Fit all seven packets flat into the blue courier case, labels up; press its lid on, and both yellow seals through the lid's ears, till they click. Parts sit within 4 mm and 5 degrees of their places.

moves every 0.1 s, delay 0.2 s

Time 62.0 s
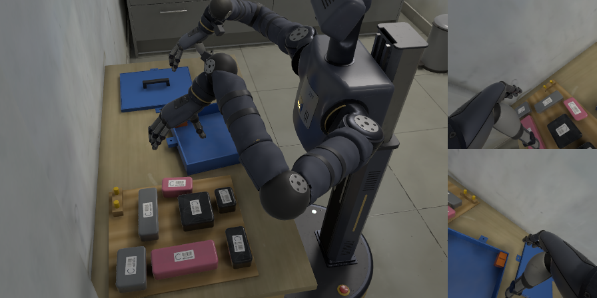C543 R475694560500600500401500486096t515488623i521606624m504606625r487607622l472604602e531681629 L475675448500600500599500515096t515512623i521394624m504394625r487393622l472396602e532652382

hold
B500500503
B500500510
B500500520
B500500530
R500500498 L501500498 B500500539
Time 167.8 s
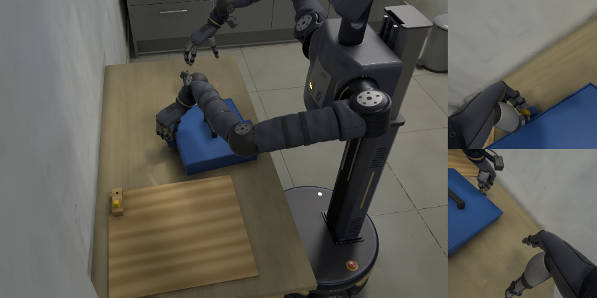C543 R482719613500600500409500458096t515488623i521602625m504607625r487607621l472604602e573658661 L455742527500600500595500532010t515467624i521443625m503442626r488449622l472447609e517691463

L498489499t500504500i500494500m500494499r500492499l500490500
L494494497t500502500r500491500
L491498496r500491500l500492500
L490501496
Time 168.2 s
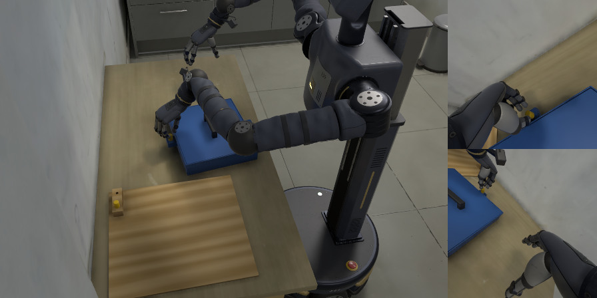C543 R482719613500600500409500458096t515488623i521602625m504607625r487607621l472604602e573658661 L455738527500600500595500532019t515471624i521438625m504438626r488443621l472441609e517689463

L494504497
L498506499
L500508500
L501509500
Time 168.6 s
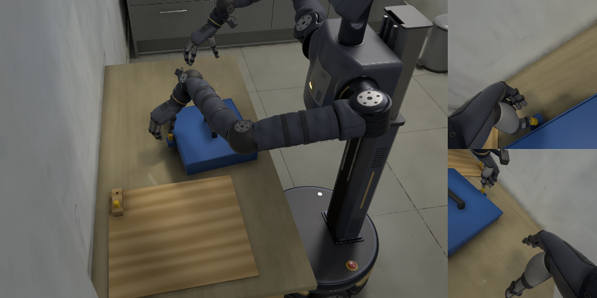C543 R482719613500600500409500458096t515488623i521602625m504607625r487607621l472604602e573658661 L451738525500600500595500532022t515472624i521435625m504435625r488435621l472433609e517689463

L501511499
L500515499
hold
Lt501501501
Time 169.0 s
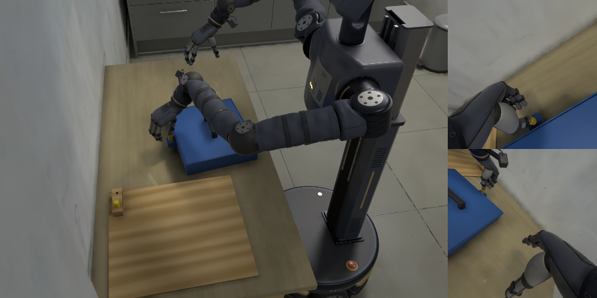C543 R482719613500600500409500458096t515488623i521602625m504607625r487607621l472604602e573658661 L451739526499600501595500532021t515471624i521435625m504435625r488434621l472433609e517690464

L499509498t501502501
L499504498
L499500498t501502501
L500497499t501502501
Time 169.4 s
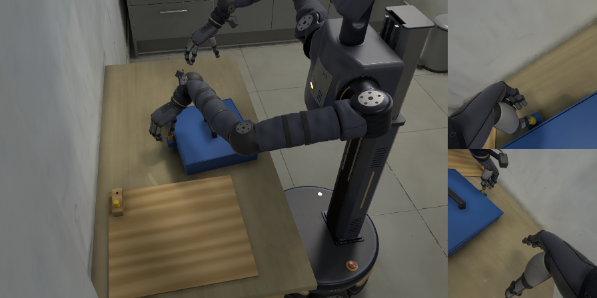C543 R482719613500600500409500458096t515488623i521602625m504607625r487607621l472604602e573658661 L451740526500600501595500532020t514470624i521435625m504435625r488434621l472433609e517690464

L500496500
Lt500500499
Lt500499499
Lt499499500
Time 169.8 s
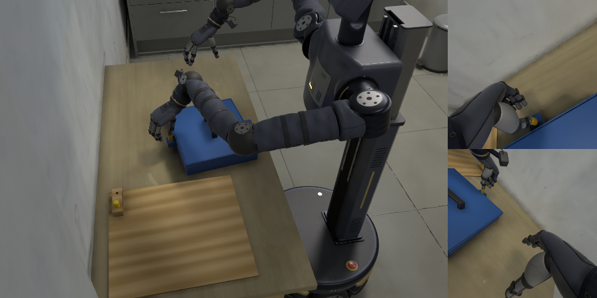C543 R482719613500600500409500458096t515488623i521602625m504607625r487607621l472604602e573658661 L451739525500600500595500532023t516472625i521435625m504435625r488434621l472433609e517690464

hold
L501500500
L499498496t500504500i500495500m500496500r500496500l500495500
L496495490e499493493
L491494479
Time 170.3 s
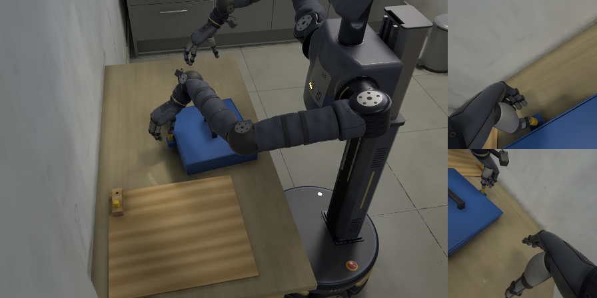C543 R482719613500600500409500458096t515488623i521602625m504607625r487607621l472604602e573658661 L451738526500600500595500532022t515471625i521435625m504435625r488434621l472433609e517690464

L485495465
L480497454
L478498449
L478500448
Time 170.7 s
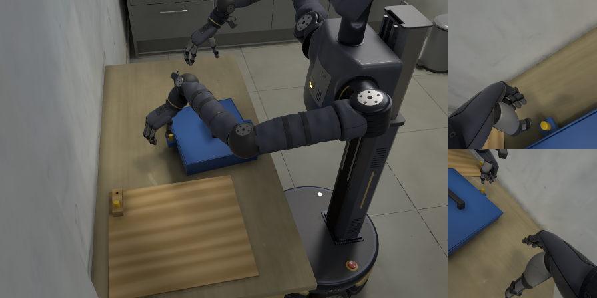C543 R482719613500600500409500458096t515488623i521602625m504607625r487607621l472604602e573658661 L447736516500600500595500532030t515475625i521431625m504431625r488430621l472428609e517688457

L478500449e506496475
L478500449e505495479
L477499449e505495482
L478501449
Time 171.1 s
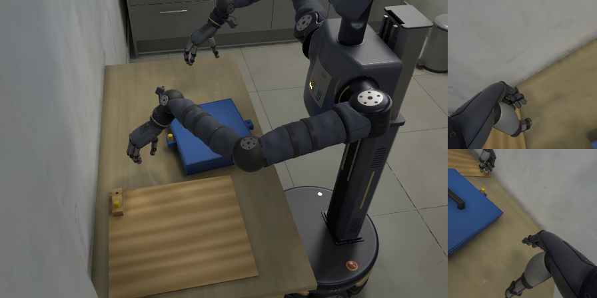C543 R482719613500600500409500458096t515488623i521602625m504607625r487607621l472604602e573658661 L438736494500600500595500532030t515475625i521430625m504431625r488430621l472428609e520687445

L478501449
L479502451
L481503457
L486504467
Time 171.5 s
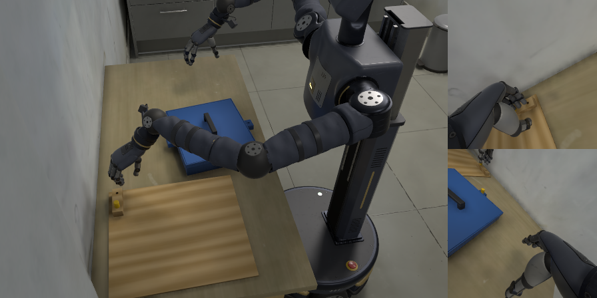C543 R482719613500600500409500458096t515488623i521602625m504607625r487607621l472604602e573658661 L428736471500600500595500532030t515476625i521430625m504431625r488430621l472428609e522686439

L491506479
L496505489
L499502497
hold
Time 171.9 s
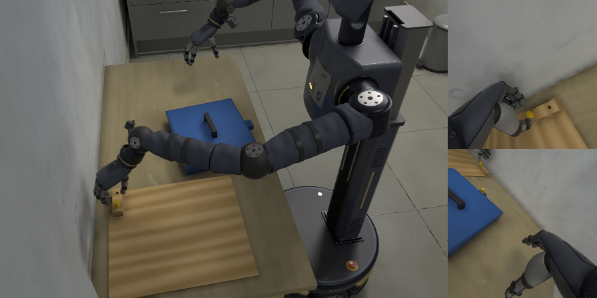C543 R482719613500600500409500458096t515488623i521602625m504607625r487607621l472604602e573658661 L421738456500600500595500532030t515476625i521430625m504431625r488430621l472428609e522686439

L500500500
hold
L500504501
L501510501
L501514501
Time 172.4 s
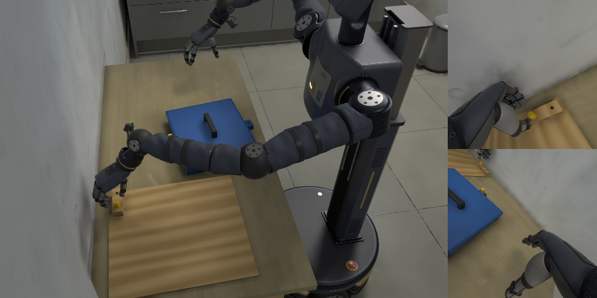C543 R482719613500600500409500458096t515488623i521602625m504607625r487607621l472604602e573658661 L421739455500600500595500532030t515476625i521430625m504431625r488430621l472428609e522686439

L501515500
L500513500
L500508500
hold
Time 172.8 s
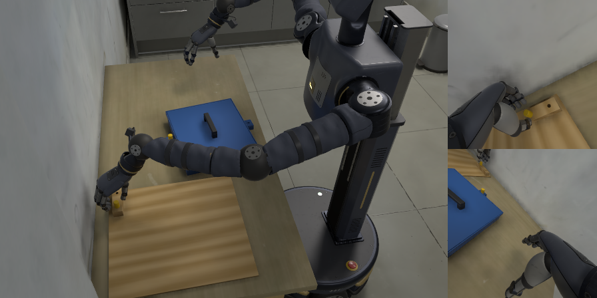C543 R482719613500600500409500458096t515488623i521602625m504607625r487607621l472604602e573658661 L421744455500600500595500532030t515476625i521430625m504431625r488430621l472428609e522689440

hold
hold
L500500500t500493500i500505500m500505500r500505500l500506500
hold
Lt500493500i500505500m500505500r500505500
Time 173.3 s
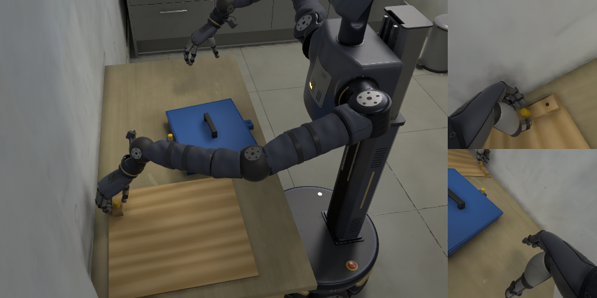C543 R482719613500600500409500458096t515488623i521602625m504607625r487607621l472604602e573658661 L421746455500600500595500532030t515475625i521431625m504431625r488430621l472428609e522690441

Lt500495500i500505500m500505500r500505500l501505500
Lt500495500i500505500m500505500r500505500l501505500
Lt500495500i500506500m500505500r500505500
Lt500495500i500506500m500505500r500505500l500504500
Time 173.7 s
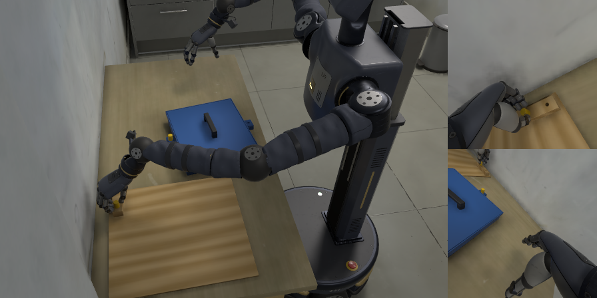C543 R482719613500600500409500458096t515488623i521602625m504607625r487607621l472604602e573658661 L421746455500600500595500532015t515467625i521437626m504438625r488437622l472436609e522690441

Lt500500499i500506500m501500500r500505500l500504500
Lt500496498i499502499m501501499r500506500l500506500
Lt501491497i499503498m501502499r500504500
Lt501488497m500503499
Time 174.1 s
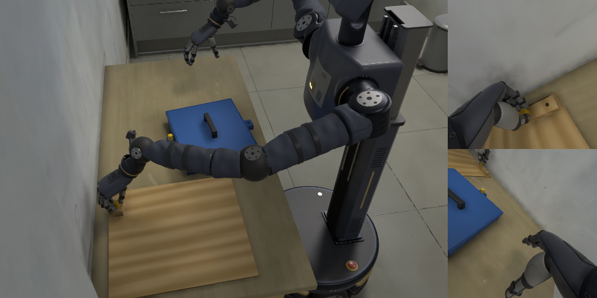C543 R482719613500600500409500458096t515488623i521602625m504607625r487607621l472604602e573658661 L421746455500600500595500532010t515466625i522443626m504440626r488444622l473441609e522690441

Lt501490498i500504499
L500494500
L500485500i500505498m500504498
L500469499e498483494
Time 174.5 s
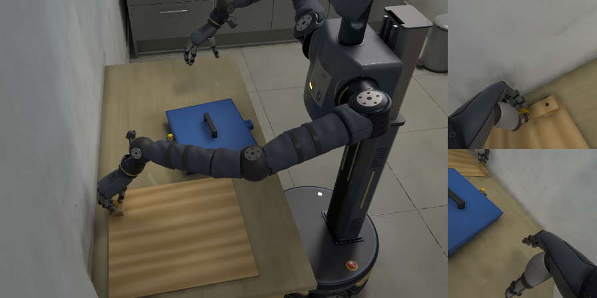C543 R482719613500600500409500458096t515488623i521602625m504607625r487607621l472604602e573658661 L421746455500600500595500532008t515463625i521441626m504440626r488447622l473445609e522690441

L501453500e498474492
L507449506499502500500
L519459517499506500500
L530475527500509500500
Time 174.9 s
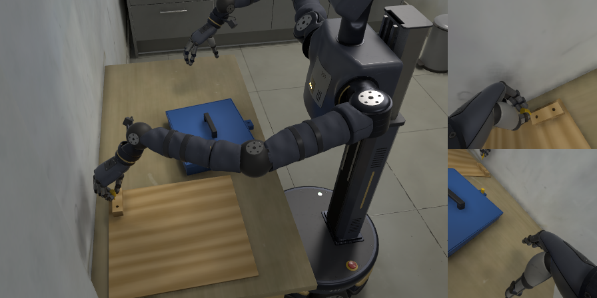C543 R482719613500600500409500458096t515488623i521602625m504607625r487607621l472604602e573658661 L422730456500600500595500532008t515464625i521442625m504440625r488447622l473445609e522683438

L540489535501511499500t501490497i499505499
L545498541501513499500t501489496i499506498m500505498
L547500543500514499500e510503484
L547501543500514499500e508501488
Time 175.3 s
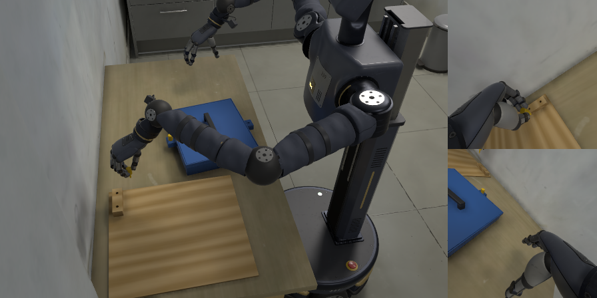C543 R482719613500600500409500458096t515488623i521602625m504607625r487607621l472604602e573658661 L436721469499600500598501518008t515463625i521441625m504440625r488447622l473445609e526680428

L547501543500513499500m501505498e506501491
L547502542501513499500e502502497
L546501542501514499500
L546501543500514499500
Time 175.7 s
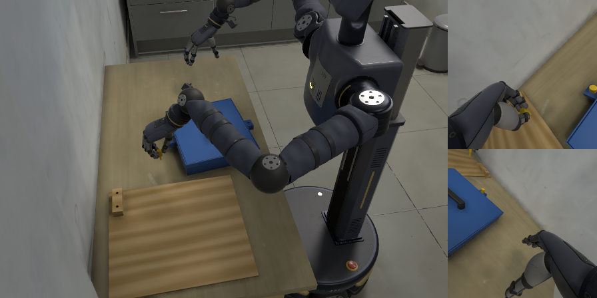C543 R482719613500600500409500458096t515488623i521602625m504607625r487607621l472604602e573658661 L456721488499600499600501498007t515463624i521442625m504440625r488447622l473445609e530681423

L547501543500514499500
L547500543500514499500
L546500542500513499500e491499514
L546500542501513499500
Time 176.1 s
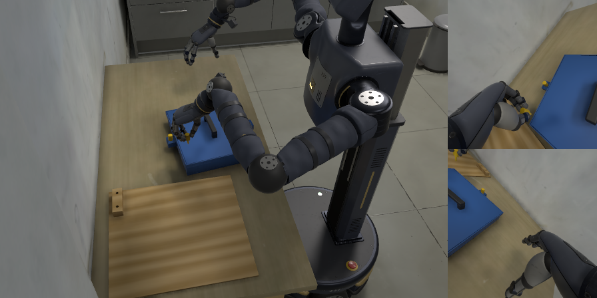C543 R482719613500600500409500458096t515488623i521602625m504607625r487607621l472604602e573658661 L477721506499600499597500477008t515463624i521442625m504440625r488447622l473445609e529682424

L546500542500513499500
L547500542500514500500
L546500542500514500500
L546503542500513499500t500491497i500505498e487502536
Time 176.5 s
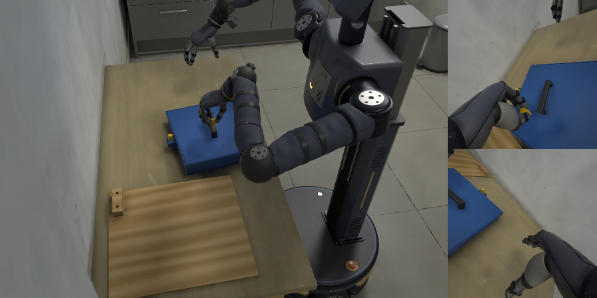C543 R482719613500600500409500458096t515488623i521602625m504607625r487607621l472604602e573658661 L497721525500600499591500458008t516463624i521442625m504440625r488447622l473445609e524683433

L546506541500513499500t499493498i500505499e488501538
L541513537501512500500i500504499m500504498
L534523531501510500500
L523527520500507500500t500492498
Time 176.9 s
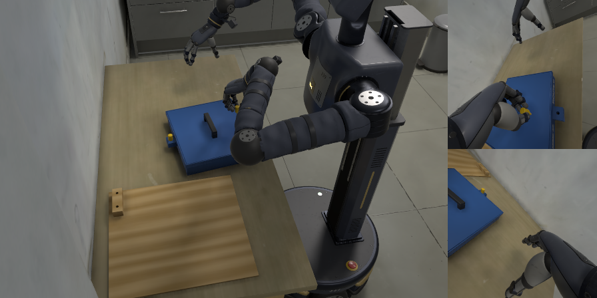C543 R482719613500600500409500458096t515488623i521602625m504607625r487607621l472604602e573658661 L517723544499600499580500440008t515464624i521442625m504440625r488447622l473445609e518684448

L510524508500503500500
L502516501
hold
hold
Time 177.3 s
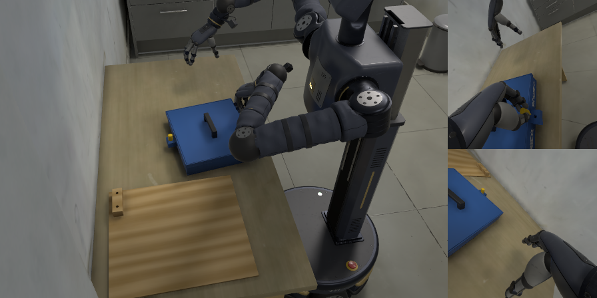C543 R482719613500600500409500458096t515488623i521602625m504607625r487607621l472604602e573658661 L525734551499600499575500434008t515464625i521442625m504440625r488447622l473445609e518690458

hold
hold
L500500500
L500500501
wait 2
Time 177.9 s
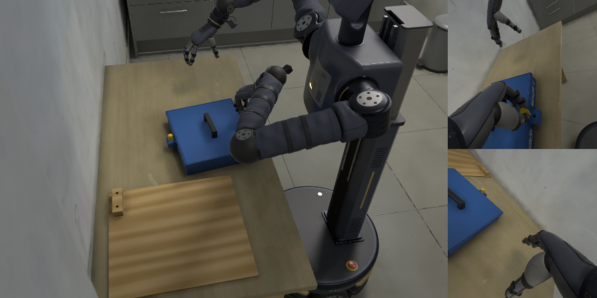C543 R482719613500600500409500458096t515488623i521602625m504607625r487607621l472604602e573658661 L525734551499600500575500434008t515464625i521442625m504440625r488447622l473445609e518691457

hold
L502502499
L503505499
L503506499
L502507500
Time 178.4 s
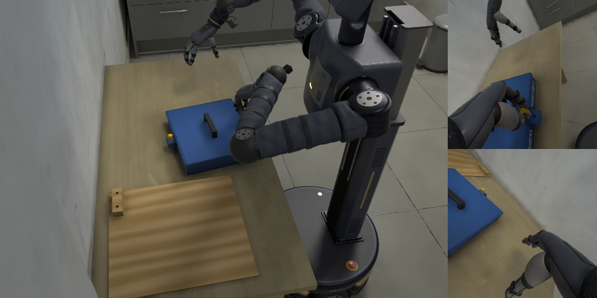C543 R482719613500600500409500458096t515488623i521602625m504607625r487607621l472604602e573658661 L525735551499600500575500434008t515464625i521442625m504440625r488447622l473445609e518692458

L500509500
L500510500
L500510500
L500510500
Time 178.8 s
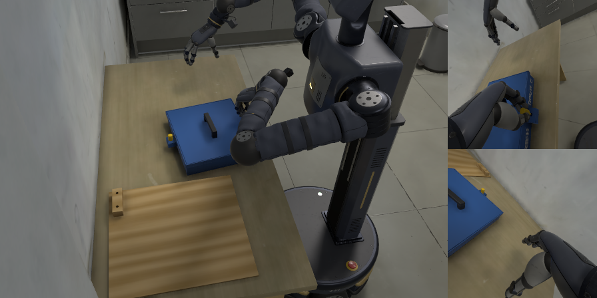C543 R482719613500600500409500458096t515488623i521602625m504607625r487607621l472604602e573658661 L526738551500600500575500434008t515464625i521442625m504440625r488447622l473445609e519694458

hold
hold
L500500500
hold
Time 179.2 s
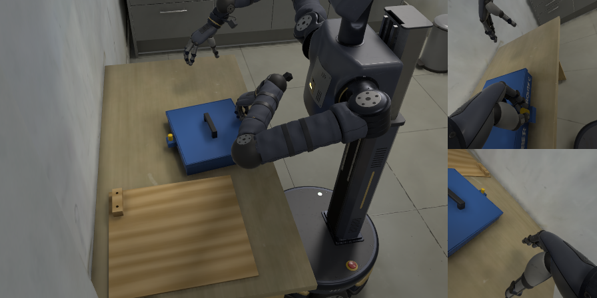C543 R482719613500600500409500458096t515488623i521602625m504607625r487607621l472604602e573658661 L526742551500600500575500434008t515464625i521442625m504440625r488447622l473445609e519696457

Lt501494498i500503499m500503499
L500499500t500498500i500501500m500501500
Lt500501500i500499500m500499500r500499500l500499500
L500498500t500502500i500498500m500498500r500497500l500498500
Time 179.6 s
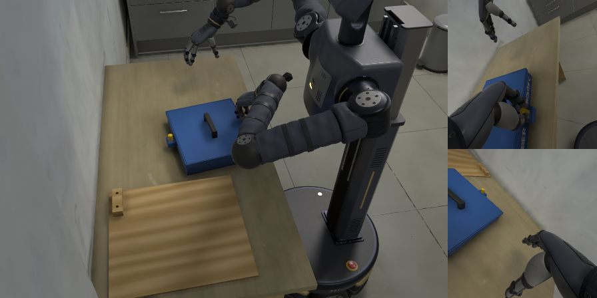C543 R482719613500600500409500458096t515488623i521602625m504607625r487607621l472604602e573658661 L526742551500600500575500434008t515464625i522442625m503440625r488447622l473445609e519696457

L500497500t500503500i500496500m500496500r500496500l500496500
L501493500t500504500i500495500m500496500r500495500l500495500e498493500
L500489500t500506500m500496500r500490500l500492500
L497490502m501499500l500492500
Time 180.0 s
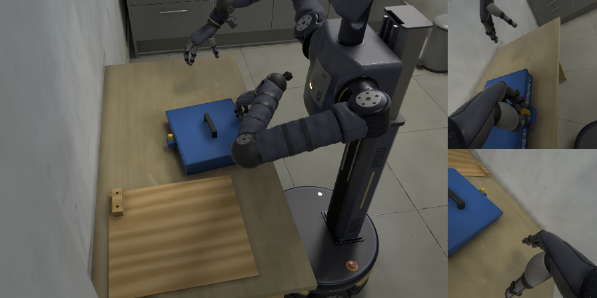C543 R482719613500600500409500458096t515488623i521602625m504607625r487607621l472604602e573658661 L526741551500600500575500434014t515467625i522439625m503437625r488444622l473442609e519696457

L493494504500500499500i499499500
L490497505
L490501506t500500499
L494504504
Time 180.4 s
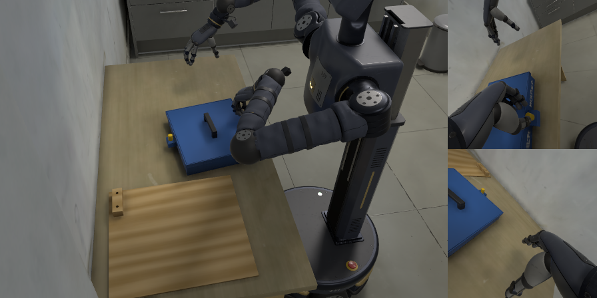C543 R482719613500600500409500458096t515488623i521602625m504607625r487607621l472604602e573658661 L524737552500600500575500434022t515472625i521436625m504435625r488435622l473433609e518693458

L498506501
L500508500
L500509500
L500511499t500500501
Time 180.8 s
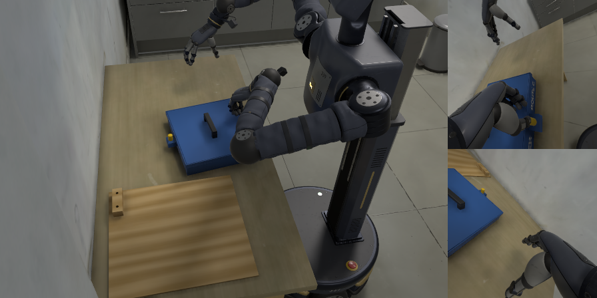C543 R482719613500600500409500458096t515488623i521602625m504607625r487607621l472604602e573658661 L522739554501600500575499434021t515471624i521436625m504435625r488434622l473433609e518693459

L500514499t500500501
L499514499
L499513499
L498509499
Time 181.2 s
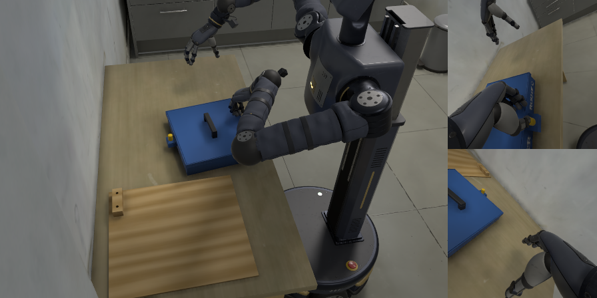C543 R482719613500600500409500458096t515488623i521602625m504607625r487607621l472604602e573658661 L522740554501600500575500434020t514470623i521436625m504435625r488434622l473433609e519694459

L498504499t502501502
L499500499t502502502
L500497499
L500497499
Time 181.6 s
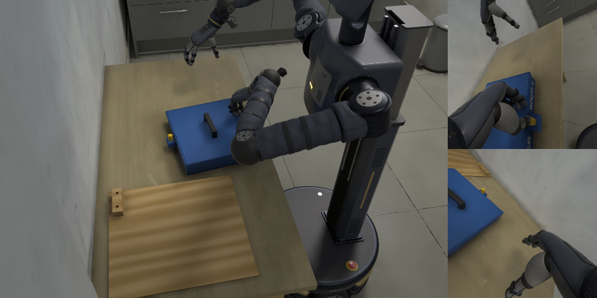C543 R482719613500600500409500458096t515488623i521602625m504607625r487607621l472604602e573658661 L522739554501600499575499434021t515471625i521436625m504435625r488434622l473433609e519694459

Lt500500499
L500499500t499499499
hold
L500498500t499503500i500496500m500497500r500497500l500496500
L501490500t500512500i500488500m500489500r500489500l500488500e498492502
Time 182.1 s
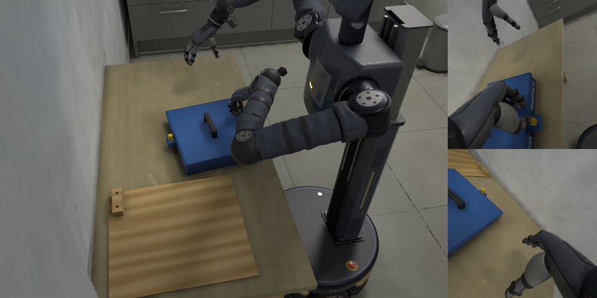C543 R482719613500600500409500458096t515488623i521602625m504607625r487607621l472604602e573658661 L522739554501600500575499434021t516472625i521436625m504435625r488434622l473433609e519694459

L499480497t500520500i500480500m500481500r500485500l499480500e497486499
L493472483t500525500i500476500m500481501r500480501l499477498e498480482
L487468467t500526500i500474500m500474500r500474500l500478495e502479465
L482471455t500523498i500478498m500476499r500477500l500483493e508481451
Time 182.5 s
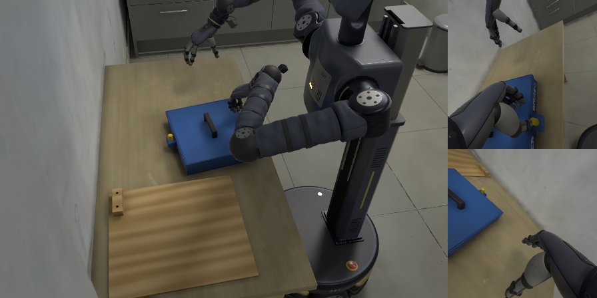C543 R482719613500600500409500458096t515488623i521602625m504607625r487607621l472604602e573658661 L522734553500600500575500434042t515482625i521424626m504425626r488425622l472421609e518691459

L479476448t500514498m500483499
L478479445500500500500r500492499
L478480446
L480482450
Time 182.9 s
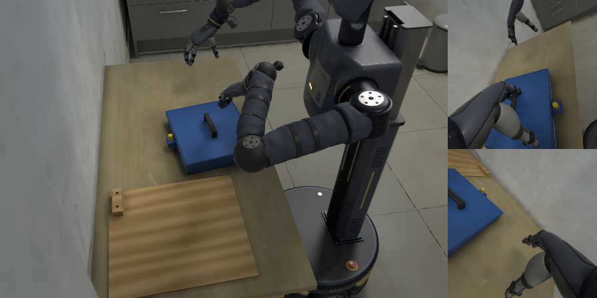C543 R482719613500600500409500458096t515488623i521602625m504607625r487607621l472604602e573658661 L514722535500600500575500434096t515511623i521397625m504396625r488397622l472399604e521683438

L482484455
L486488467
L491492480
L496497491
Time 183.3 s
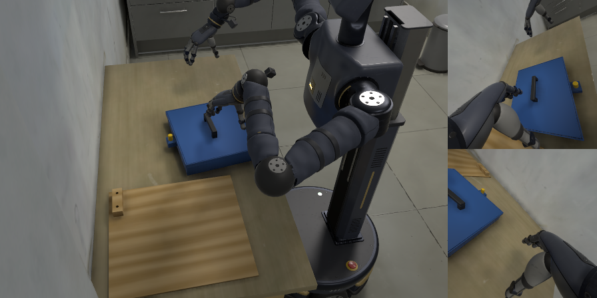C543 R482719613500600500409500458096t515488623i521602625m504607625r487607621l472604602e573658661 L507714515500600500575500434096t515512623i521398625m504394625r488394622l473399604e534679417

hold
hold
hold
hold
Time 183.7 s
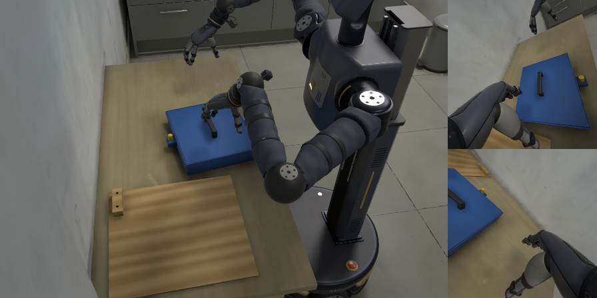C543 R482719613500600500409500458096t515488623i521602625m504607625r487607621l472604602e573658661 L503711507500600500575500434096t515512623i521398625m504394625r488393621l473399604e537678413

hold
hold
hold
hold
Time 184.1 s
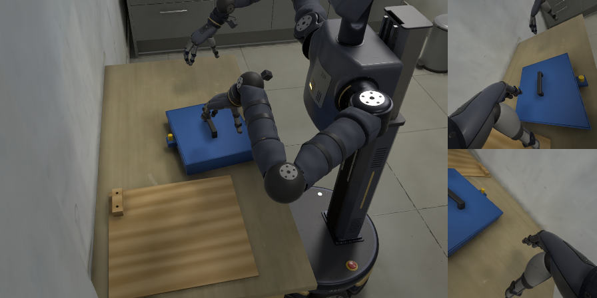C543 R482719613500600500409500458096t515488623i521602625m504607625r487607621l472604602e573658661 L503711507500600500575500434096t515512623i521398625m504394625r488393621l473399604e537678413

hold
hold
hold
hold
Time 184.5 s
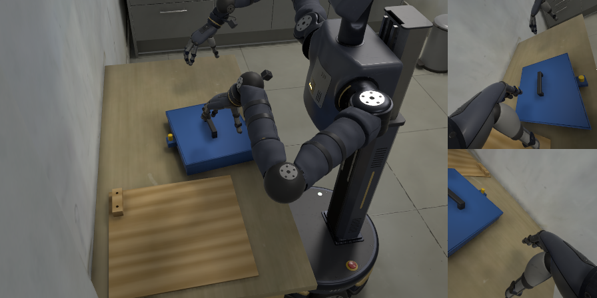C543 R482719613500600500409500458096t515488623i521602625m504607625r487607621l472604602e573658661 L503712507500600500575500434096t515512623i521398625m504394625r488393621l473399604e537678413

done
